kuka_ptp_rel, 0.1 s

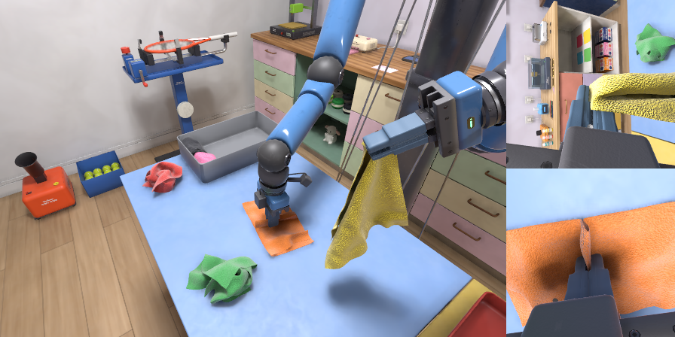R joints -25 25 55 0 -80 35, 531 -10 14, 0 0 -100, -19 -98 0, 4. L joints 23 5 133 48 -91 -120, 527 222 385, 72 -50 -47, -43 19 -88, 5. Torso joints 777. Base. Camera 850 402 607, -42 -66 -62, -83 56 -3

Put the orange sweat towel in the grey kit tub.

R: GRIP(0.0)
L: GRIP(0.4)
